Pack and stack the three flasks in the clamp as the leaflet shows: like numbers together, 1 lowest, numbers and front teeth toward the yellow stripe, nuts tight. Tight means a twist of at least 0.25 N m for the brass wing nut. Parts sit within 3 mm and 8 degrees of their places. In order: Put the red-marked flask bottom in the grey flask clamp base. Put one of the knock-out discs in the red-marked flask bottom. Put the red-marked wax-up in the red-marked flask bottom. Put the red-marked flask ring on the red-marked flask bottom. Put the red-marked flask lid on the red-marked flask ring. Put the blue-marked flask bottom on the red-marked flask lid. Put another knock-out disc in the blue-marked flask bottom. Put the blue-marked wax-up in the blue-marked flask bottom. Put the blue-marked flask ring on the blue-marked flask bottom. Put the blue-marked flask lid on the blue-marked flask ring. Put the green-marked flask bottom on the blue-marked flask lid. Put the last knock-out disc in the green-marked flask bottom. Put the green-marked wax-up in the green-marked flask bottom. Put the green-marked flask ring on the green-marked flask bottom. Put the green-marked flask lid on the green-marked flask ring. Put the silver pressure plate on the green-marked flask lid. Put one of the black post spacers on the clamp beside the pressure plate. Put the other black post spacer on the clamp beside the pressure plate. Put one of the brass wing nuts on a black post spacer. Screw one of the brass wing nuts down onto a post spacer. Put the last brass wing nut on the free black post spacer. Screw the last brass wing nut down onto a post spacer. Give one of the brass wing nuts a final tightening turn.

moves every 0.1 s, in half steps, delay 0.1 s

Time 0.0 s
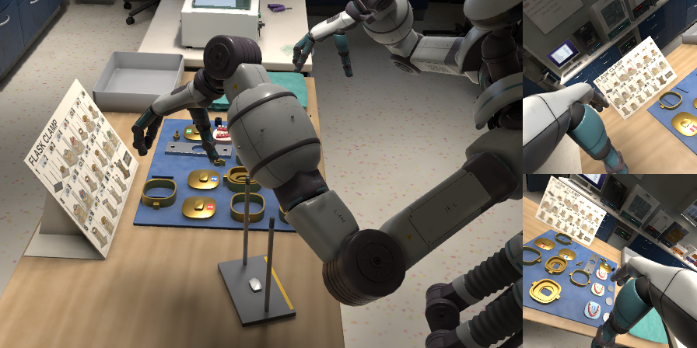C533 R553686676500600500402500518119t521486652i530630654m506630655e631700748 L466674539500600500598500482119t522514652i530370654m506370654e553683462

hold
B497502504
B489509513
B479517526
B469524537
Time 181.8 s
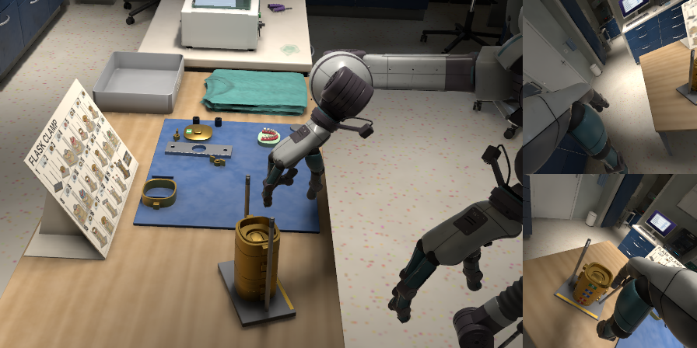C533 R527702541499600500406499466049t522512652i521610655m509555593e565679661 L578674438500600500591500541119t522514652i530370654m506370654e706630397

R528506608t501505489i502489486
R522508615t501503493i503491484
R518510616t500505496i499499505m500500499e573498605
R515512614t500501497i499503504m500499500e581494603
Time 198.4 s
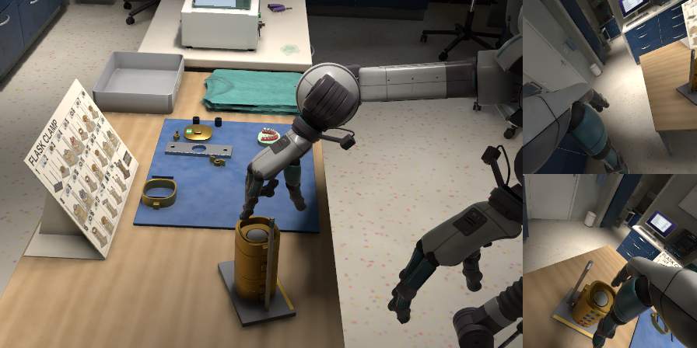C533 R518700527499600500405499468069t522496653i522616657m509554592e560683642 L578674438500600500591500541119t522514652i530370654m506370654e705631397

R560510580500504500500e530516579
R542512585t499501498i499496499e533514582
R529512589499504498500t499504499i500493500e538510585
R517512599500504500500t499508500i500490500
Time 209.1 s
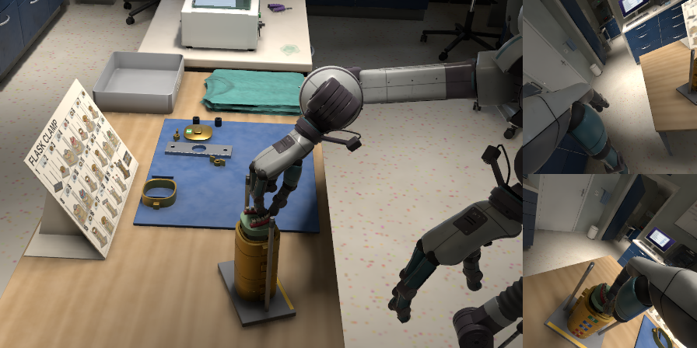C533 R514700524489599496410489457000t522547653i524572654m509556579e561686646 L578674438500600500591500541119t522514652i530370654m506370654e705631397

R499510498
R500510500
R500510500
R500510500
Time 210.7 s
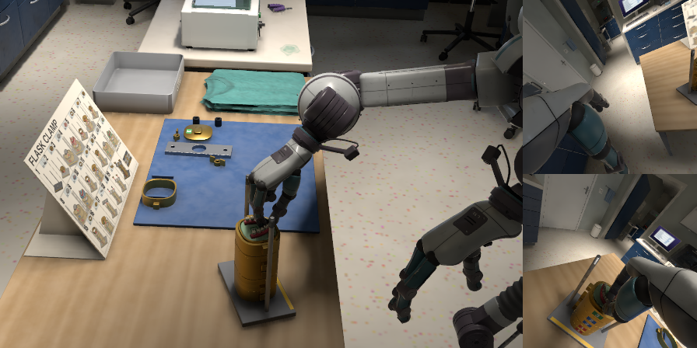C533 R514705524491600497411490456000t522546653i524575655m509556579e562689646 L578674438500600500591500541119t522514652i530370654m506370654e705631397

Rt500499500i500501500
Rt500496500i499503500
hold
Rt501496500i500502500
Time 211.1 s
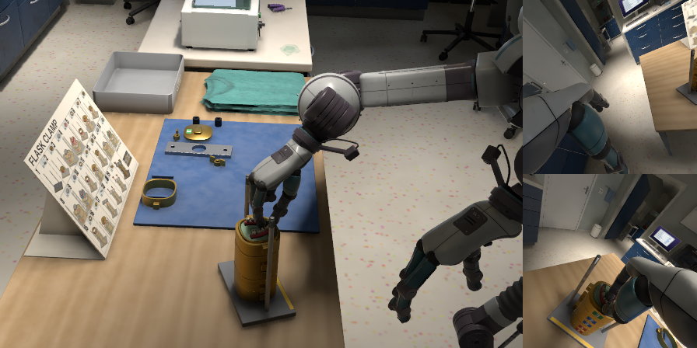C533 R514705524491600497411490456000t522545653i524576655m509556579e562689646 L578674438500600500591500541119t522514652i530370654m506370654e705631397

Rt500496500m500498504
R500490500499500498500i500499500m500497506
R500474500502500493500m500499509
R498458499505500488500i499500500m500500505e487462485
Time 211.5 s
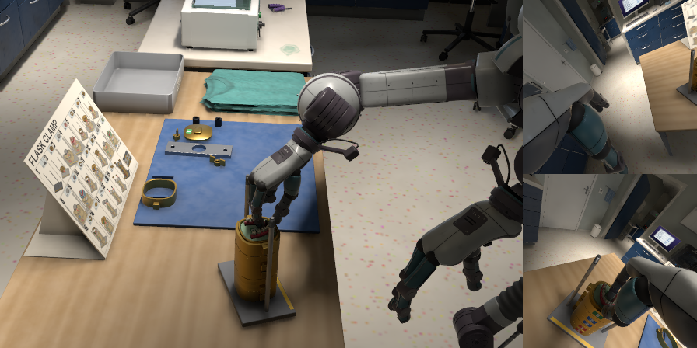C533 R514705524491600497410491456005t522540653i524578655m509554582e562689646 L578674438500600500591500541119t522514652i530370654m506370654e705631397

R498450499506500486500m500500503e485454479
R498456499505500488500m500500503e489464483
R500478500e493484492
Rm500500503
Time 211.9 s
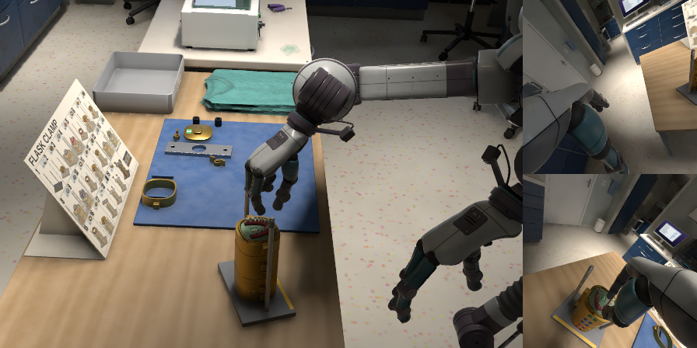C533 R514696524500600500410500456005t522539653i523578655m509553589e559681642 L578674438500600500591500541119t522514652i530370654m506370654e705631396

Rm500500503
Rm500501503
hold
hold
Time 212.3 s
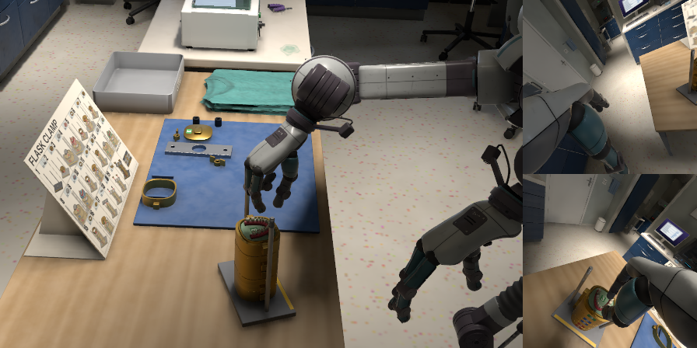C533 R514695524500600500410500456006t522539653i523578655m509554593e559681642 L578674438500600500591500541119t522514652i530370654m506370654e705631397

Rt499498501i500503501m499500501
Rt499487503i500515503m499501511
Rt499469503i504532503m498516540
Rt500460500i508541499m498550557
Rt501460497i508536496m501566549
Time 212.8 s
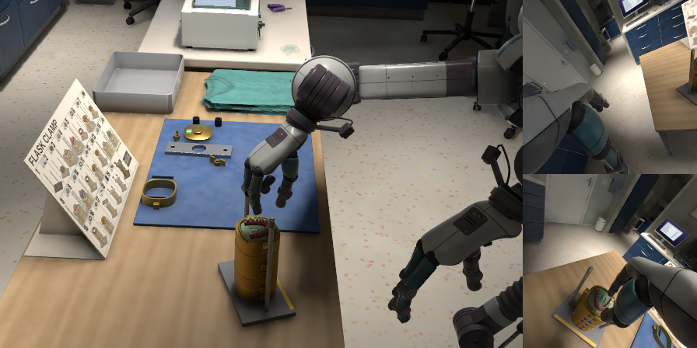C533 R514695524500600500410500456039t521520656i525600658m507559619e559681642 L578674438500600500591500541119t522514652i530370654m506370654e705631397

Rt501473496i507523496m502555523
Rm502534504
Rm501516499
hold
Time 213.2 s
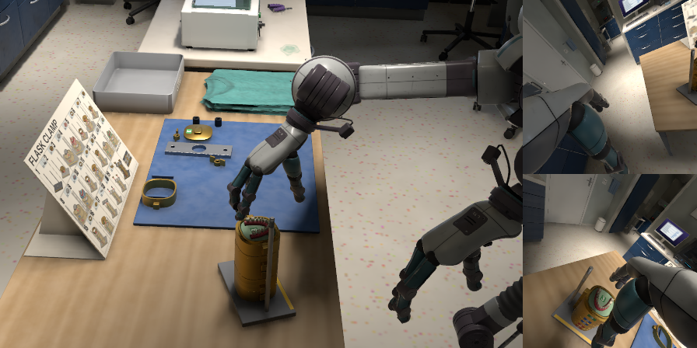C533 R514695524500600500410500456119t522487652i533629654m509625655e559681642 L578674438500600500591500541119t522514652i530370654m506370654e705631397

R493486506t500504501i500497500m500496499
R484460515500504500500t500508502i500495501m500491500
R470438532500508500500t500509501i500496500m500490500
R457432546500510500500i501501499m500496501
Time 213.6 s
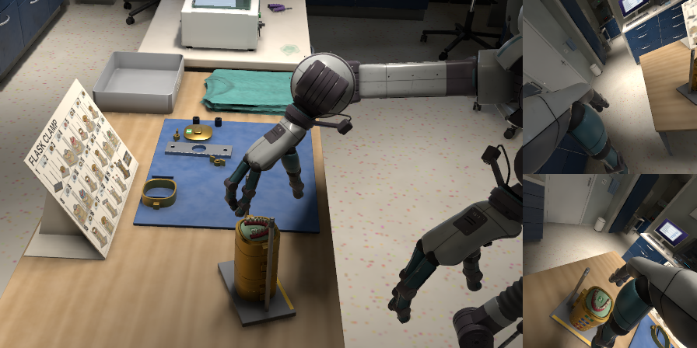C533 R512690526500600500409500458110t522491653i533621656m509623654e559677642 L578674438500600500591500541119t522514652i530370654m506370654e705631397

R450440557500510500500t499504500i501504498m500497500
R448454564500510500500i501505498e505468532
R446472570500512500500t500502501i500508498m500499500
R441488576500512500500t500506501i500506499m500498500
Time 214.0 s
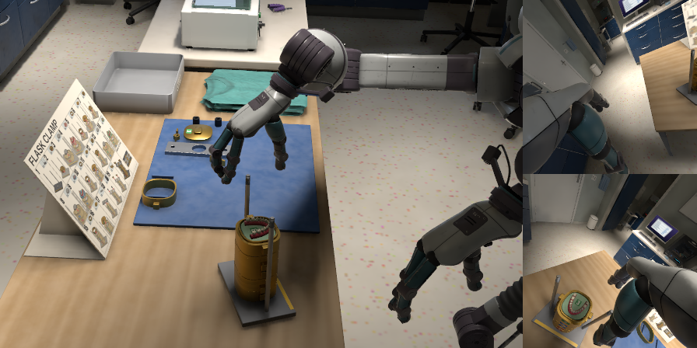C533 R502679538500600500407500464101t521497653i533618657m509619654e560671648 L578674438500600500591500541119t522514652i530370654m506370654e706630397

R437510583500512500500t500500499i500506498m501500500
R435524584500512500500t500499499i500500499
R435540584500512500500i500498499m500501500e518516547
R437550582501512502500i500497500e520520544
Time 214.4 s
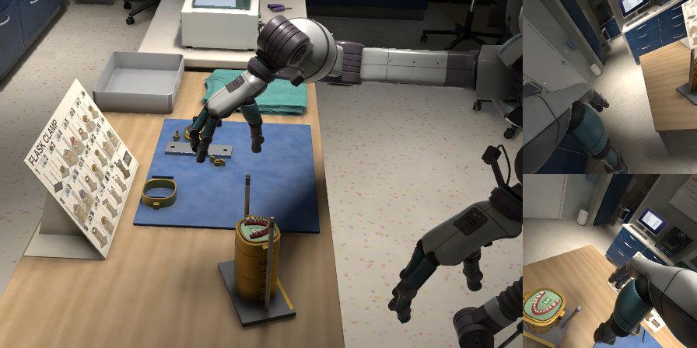C533 R489682554501600500404501473102t521498653i533624655m509619654e563673657 L578674438500600500591500541119t522514652i530370654m506370654e706630397

R438556579501512502500i500496500e518522539
R439560575501512502500e518526532
R440566572500512500500e516528526
R440568572501514502500e518528524
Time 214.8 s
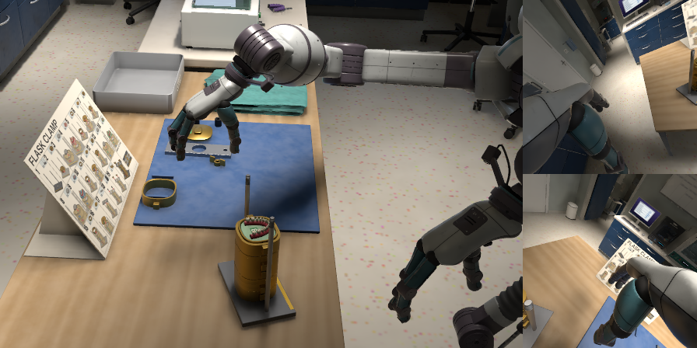C533 R478692568501600500402501480101t521498653i533619655m509619655e565677662 L578674438500600500591500541119t522514652i530370654m506370654e705631397

R442572572501512502500e517528522
R443572569501512502500e513526517
R443572569500512500500
R442572570501512502500
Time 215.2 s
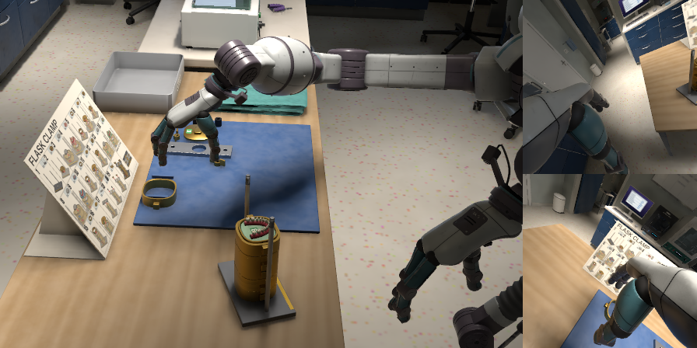C533 R465706583501600500401501488101t521498653i533619655m509619655e568682666 L578674438500600500591500541119t522514652i530370654m506370654e705630397

R440568570501512502500
R442568570501512502500
R444568565499512502500
R453572558501510502500e503518495
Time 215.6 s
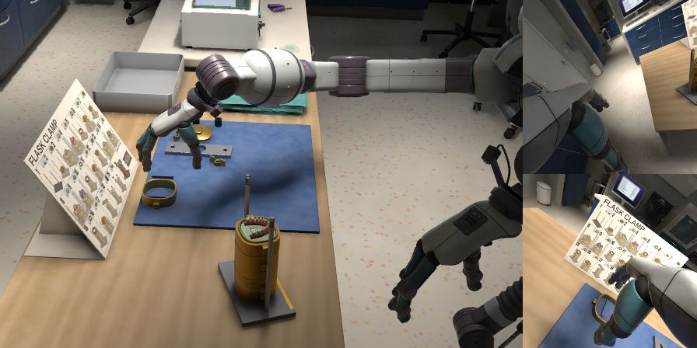C533 R452722599501600500400501498101t521498653i533619655m509619655e570688666 L578674438500600500591500541119t522514652i530370654m506370654e705631397

R465568542501508502500e503516495
R482552522
R493532506
R498514501
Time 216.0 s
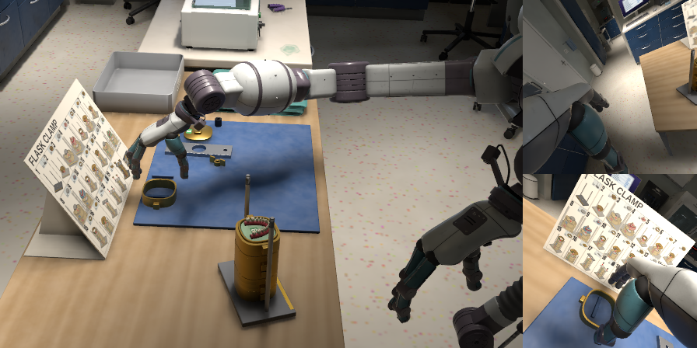C533 R446734606501600500400501502101t521498653i533619655m509619655e570691665 L578674438500600500591500541119t522514652i530370654m506370654e705631397

hold
hold
hold
hold
R499512498
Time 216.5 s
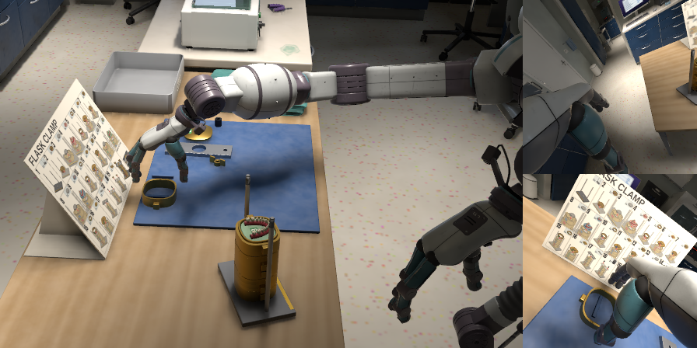C533 R445735606500600500400500502101t521498653i533619655m509619655e570691665 L578674438500600500591500541119t522514652i530370654m506370654e705631397

R497526497
R495538497
R495538497
R497534497
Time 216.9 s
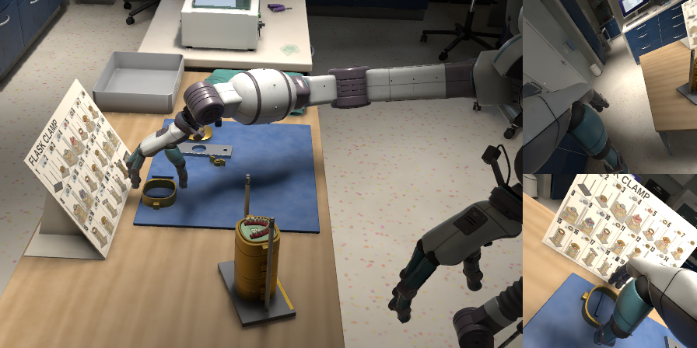C533 R445741606500600500400500502101t521498653i533619655m509619655e570693664 L578674438500600500591500541119t522514652i530370654m506370654e705631397

R499528498
R502516499
hold
hold
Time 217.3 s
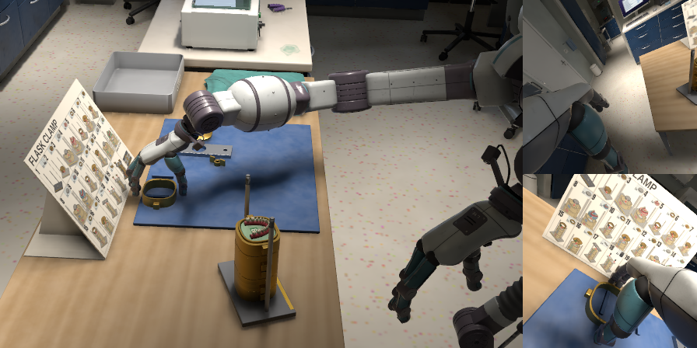C533 R445745606500600500400500502101t521498653i533619655m509619655e571696663 L578674438500600500591500541119t522514652i530370654m506370654e705631397

hold
Rt500503500m500498500
Rt500506500i500496500m500495500
Rt500509500i500493500m500492500
Rt500506500i500490500m500490500
Rt500505500i500490500m500495500
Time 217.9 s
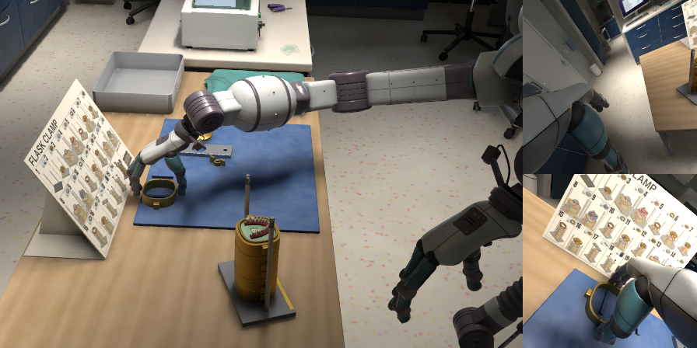C533 R445745606500600500400500502088t521504653i533614655m509613655e571696663 L578674438500600500591500541119t522514652i530370654m506370654e705631397

Rt500505500i500497500m501500500
R500500500t500507501m500498500
Rt501521500i500493500m500490499
Rt502534497i499485500m499483498
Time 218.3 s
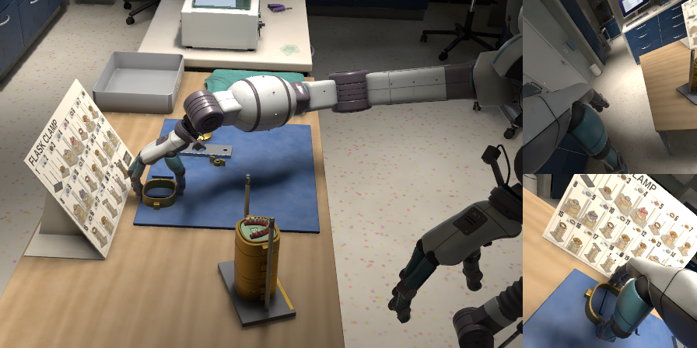C533 R445745606500600500400500502083t521507653i533610655m509610655e571696663 L578674438500600500591500541119t522514652i530370654m506370654e705631397

Rt502537495i499482499m499481497
Rt502538495i499481500m499480497
Rt502536495i499481499m500481497
Rt502534495i499483499m500482497
Rt502532496m500483498
Rt501530497i499485500m500484498
R500496500t501527497i499487500m500486498
R501480498500498500500t501525498i499488500m500487498
R503460491500494500500t501523498i499488500
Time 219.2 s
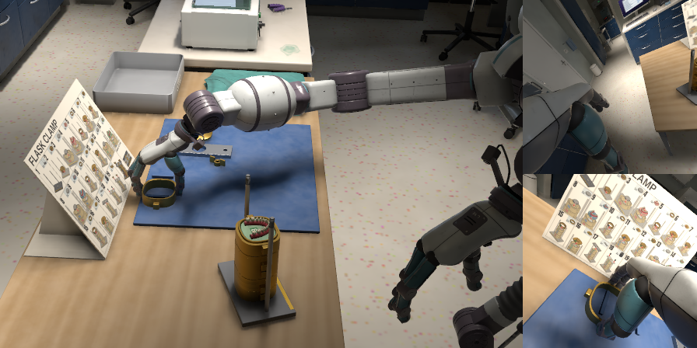C533 R445745606500600500400500502080t522509653i533609655m509609655e571696663 L578674438500600500591500541119t522514652i530370654m506370654e705631397

R507440473500482500500i499489500m499488498e495472506
R513434454500470500500t500522499e492470502
R519440438500460500500m500488499e491476497
R523454430500454500500i500489500e491486492
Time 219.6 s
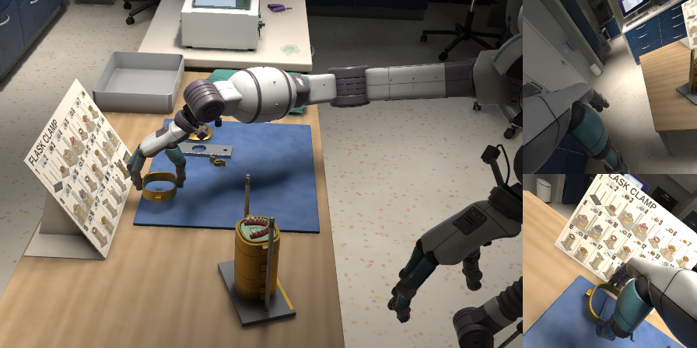C533 R446736601500600500400500491080t522509653i533609655m509609654e570691664 L578674438500600500591500541119t522514652i530370654m506370654e705630397

R522468429500450500500t501524498e492490486
R521468431498450501500t501527498i499487500m500486498e490490482
R524470432498450499500t501528497i499487500e487490479
R526472434498450499500e486492475
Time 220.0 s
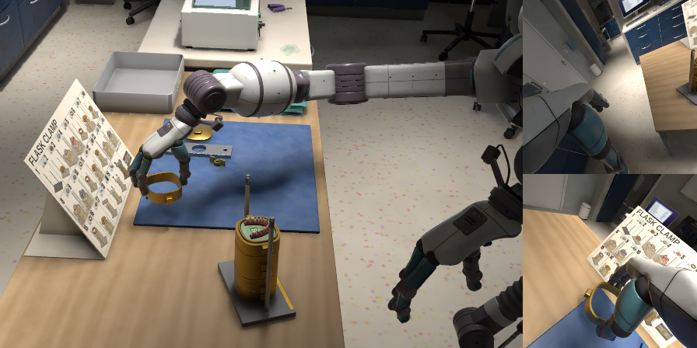C533 R451727585499600501411500454080t521509653i534609655m509609655e567688660 L578674438500600500591500541119t522514652i530370654m506370654e705630396

R527474436499450498500e487492470
R527470438500452500500e486490467
R529472437499452498500t501526498e485490463
R531470436498450499500e484488461
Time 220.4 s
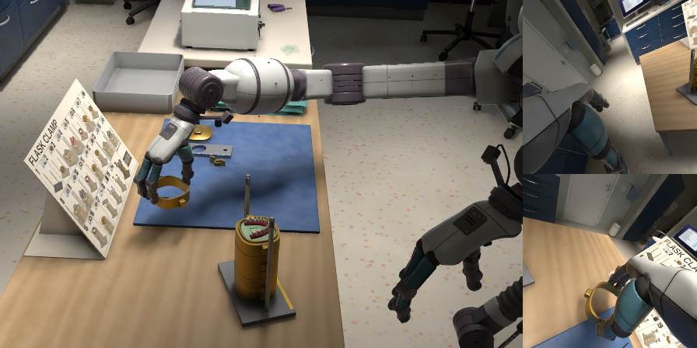C533 R456723574500600501429500429080t521509653i534609655m509609655e565687656 L578674438500600500591500541119t522514652i530370654m506370654e705631397

R532472438498450499500t501524498i499488500m499487498
R535470435500450500500
R537470435500452500500
R537468435499452498500
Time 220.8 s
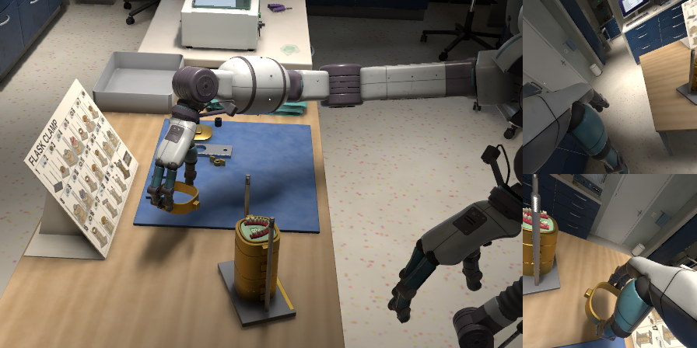C533 R463717561500600500458500409080t521509653i533609655m509609654e562685647 L578674438500600500591500541119t522514652i530370654m506370654e705631396

R537466435499452498500
R538464432499450498500
R536462433500452500500
R535458435502452499500e482458426
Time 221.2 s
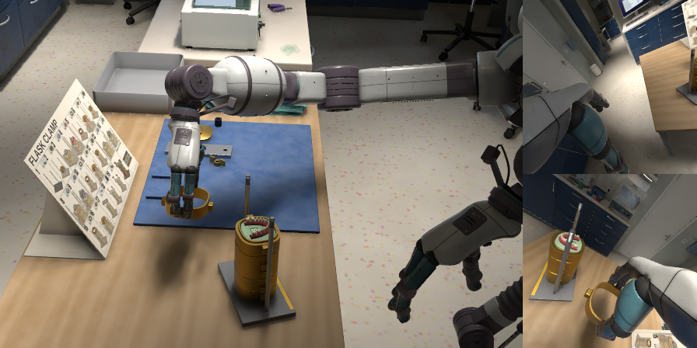C533 R471710546500600500496499400080t521509653i533609655m509609654e557680631 L578674438500600500591500541119t522514652i530370654m506370654e705631396

R534456438502454499500e483452424
R533458442502456499500e490456426
R533464448500458500500t501524498i499489500m500488499e492462431
R532468455499462498500
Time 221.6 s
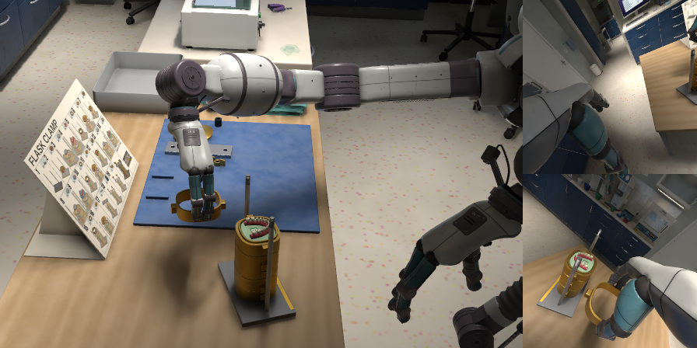C533 R477702535499600500525500403080t521509653i533609655m509609654e555673620 L578674438500600500591500541119t522514652i530370654m506370654e705631396

R533474463501464498500
R534474467502466499500
R535480471502466499500
R536484475500468500500
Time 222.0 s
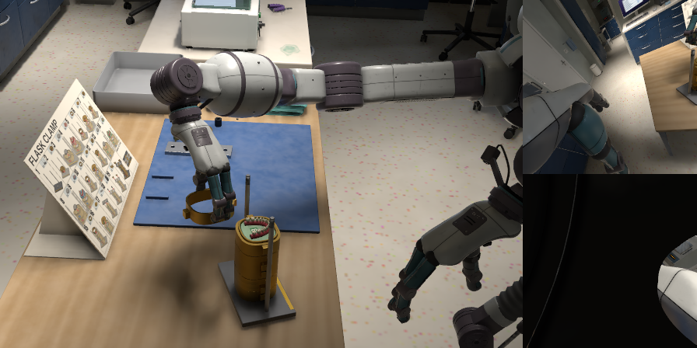C533 R484697527500600500549500413080t521509653i533609655m509609655e555668609 L578674438500600500591500541119t522514652i530370654m506370654e705631397

R537488478500468500500
R537492483500470500500e501484483
R535492485500470500500e501476489
R534492490502470499500e502472493
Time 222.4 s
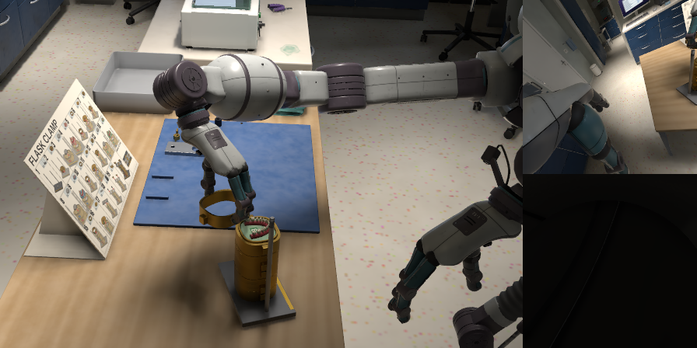C533 R492695522500600500570500428080t521509653i533609655m509609655e555664603 L578674438500600500591500541119t522514652i530370654m506370654e705630397

R535496492502470499500e500476492
R531496493500470500500e500476492
R528496496499470498500e502474491
R526498496499472498500e498472488
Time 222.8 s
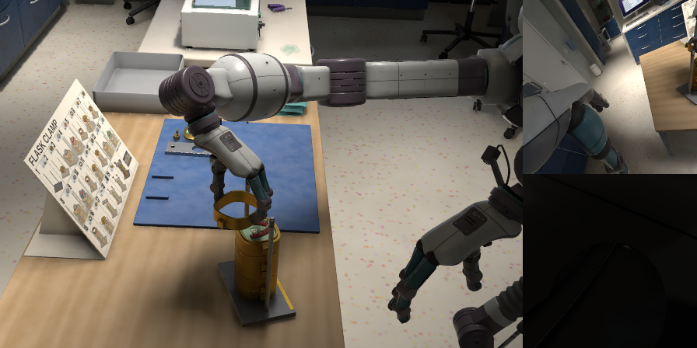C533 R498694520499600500582501443080t521509653i533609655m509609655e555661602 L578674438500600500591500541119t522514652i530370654m506370654e705630397

R524496497500472500500e498472488
R522496498500472500500e500472487
R518494499500472500500e502468485
R516496499502472499500e505470482
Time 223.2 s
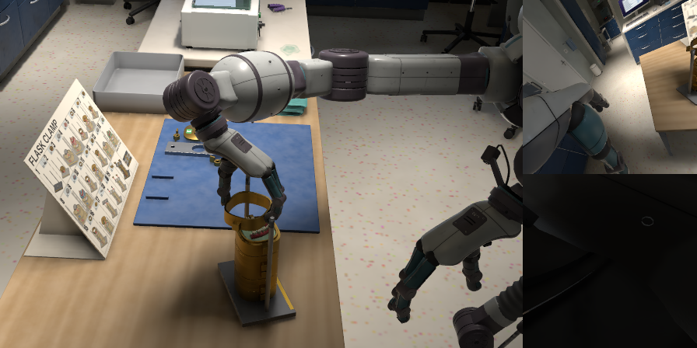C533 R504694520500600500593500463080t521509653i533609655m509609655e555654600 L578674438500600500591500541119t522514652i530370654m506370654e705631397

R515492500500470500500e504468480
R513494500500472500500e505468482
R509494502500472500500e507468481
R509496502502472499500e507470475
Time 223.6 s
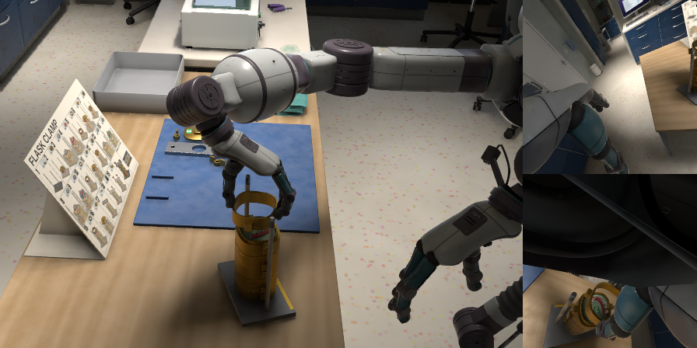C533 R506693520500600500598500481080t521509653i533609655m509609655e556649597 L578674438500600500591500541119t522514652i530370654m506370654e705630396

R508494500502474499500e507472475
R506494500500476500500e506470479
R504496501501484502500
hold
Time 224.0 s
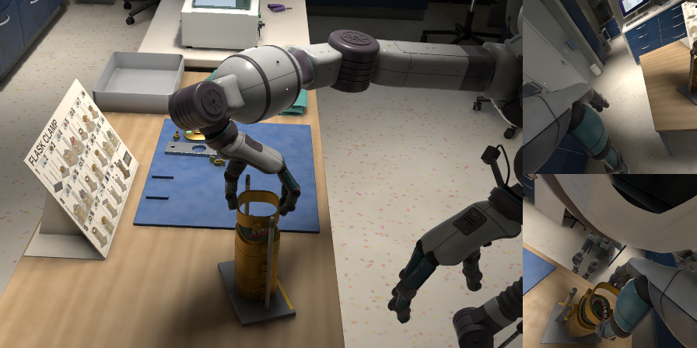C533 R508693520500600500600500501080t521509653i533609655m509609655e557642593 L578674438500600500591500541119t522514652i530370654m506370654e705630397

hold
hold
R502496501500490500500e503478491
R504498501500480500500e508460479
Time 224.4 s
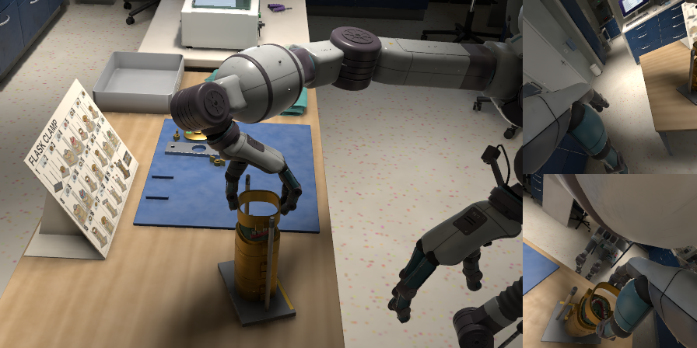C533 R508693520500600500600500503080t521509653i533609655m509609655e558641592 L578674438500600500591500541119t522514652i530370654m506370654e705631397

R504496501500474500500e513456475
R505500503500474500500e512462478
R503506503500476500500e511468480
R501512504500476500500
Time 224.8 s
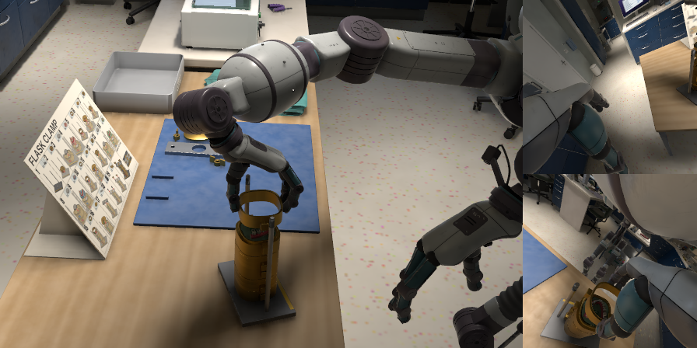C533 R509693521500600500598500518080t521509653i533609655m509609655e560635589 L578674438500600500591500541119t522514652i530370654m506370654e705630396

R499520502500482500500
R500522500500488500500
R500516500
hold
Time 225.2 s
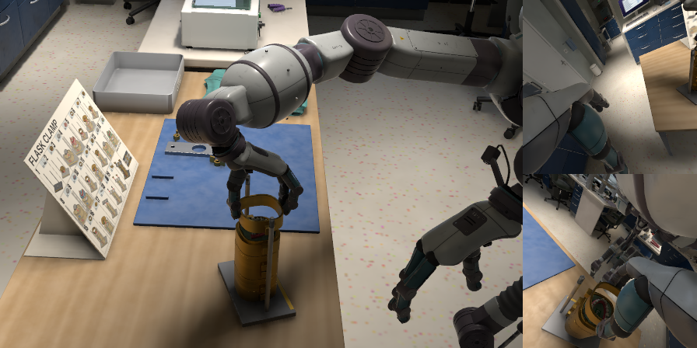C533 R509697521500600500595500532080t521509653i533609655m509609655e560635586 L578674438500600500591500541119t522514652i530370654m506370654e705630396

hold
hold
hold
hold
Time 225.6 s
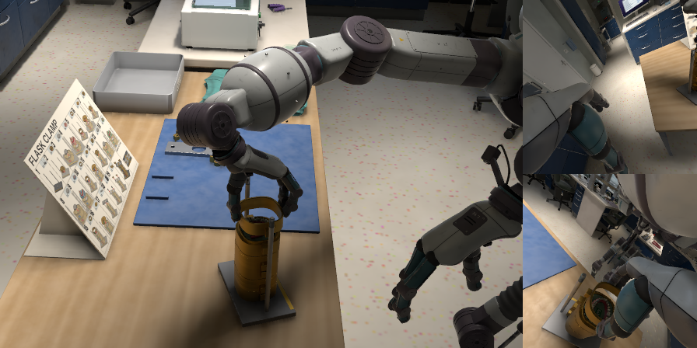C533 R509698521500600500595500532080t521509653i533609655m509609655e560635586 L578674438500600500591500541119t522514652i530370654m506370654e705630396

hold
R501500502
R500502506501500502500
R498504507
R497506505498500501500e495512510
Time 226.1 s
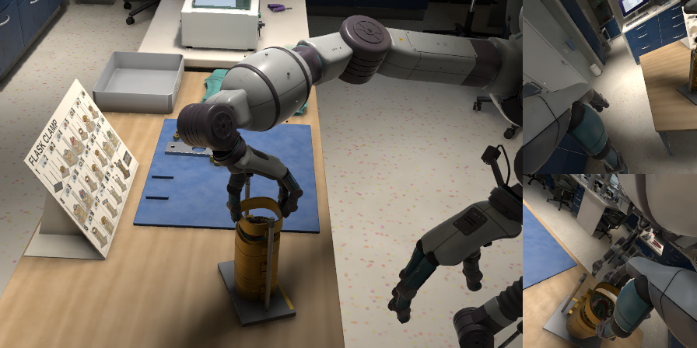C533 R509698522499600500595501532080t521509653i533609655m509609655e560635587 L578674438500600500591500541119t522514652i530370654m506370654e705630396

R497508503e497514509
R499510502e497514509
R500506500e497512505
R502510499
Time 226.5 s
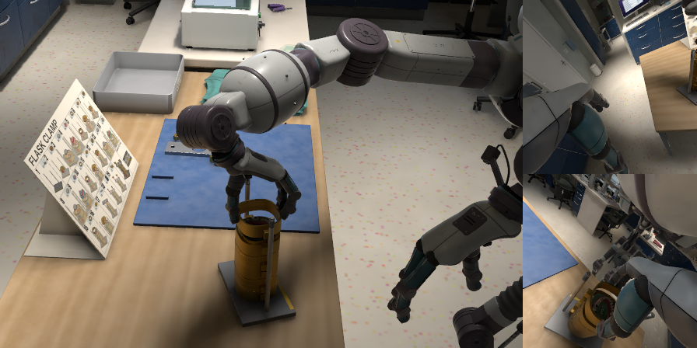C533 R508701522500600499595501532080t521509653i533609655m509609655e559638589 L578674438500600500591500541119t522514652i530370654m506370654e705631397

R500508500t500524498i500488500
R500510500
R500510500
R500510500
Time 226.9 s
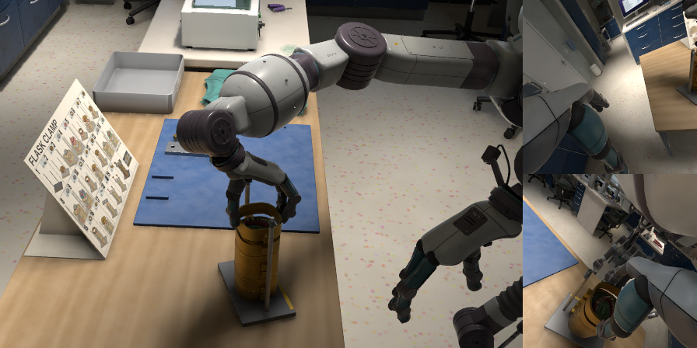C533 R508703522500600499595501532080t521509653i534609655m509609655e559640589 L578674438500600500591500541119t522514652i530370654m506370654e705631397

R500510500
R500508500
R502508499
hold
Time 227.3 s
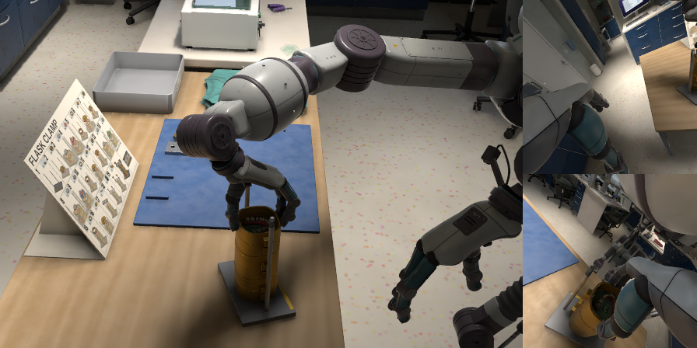C533 R508705522500600499595501532080t521509653i534609655m509609655e558641589 L578674438500600500591500541119t522514652i530370654m506370654e705631397

R500498500
hold
hold
R501498502
hold
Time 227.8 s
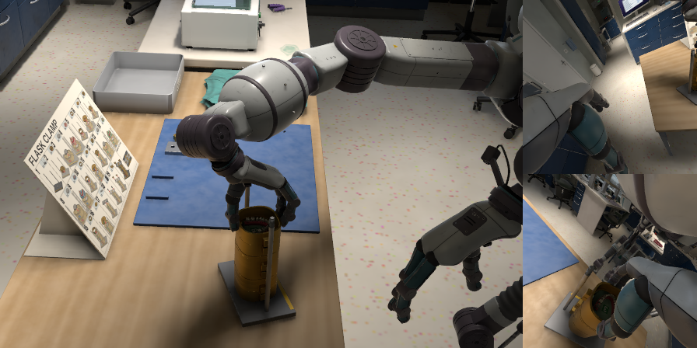C533 R508704522500600499595500532080t521508653i534609655m509609655e558641589 L578674438500600500591500541119t522514652i530370654m506370654e705631397

hold
R500500500t501520499i499491500m500490499
Rt501508500i500496500m500496500
Rt500499500i500501500m500500501
R501500502m500501500
Ri500501500
Rt500500501i500501500m500501499
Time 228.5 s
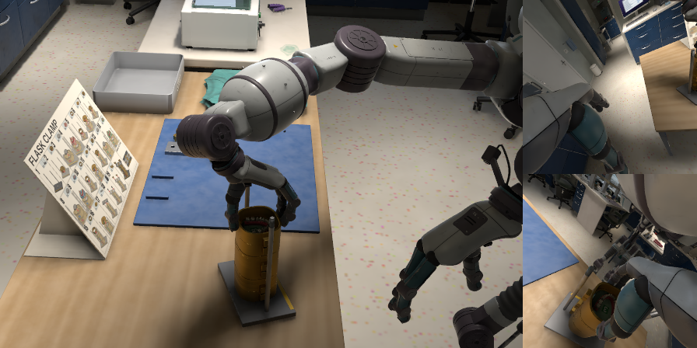C533 R508705523500600499595500532084t520506653i534610655m509610655e558641589 L578674438500600500591500541119t522514652i530370654m506370654e705631397

Rt500499500i500503500m500502500
Rt501494500i500506500m500506500
Rt501492499i500506500m500506500
Rt501494500i500503500m500504500
Rt500498500
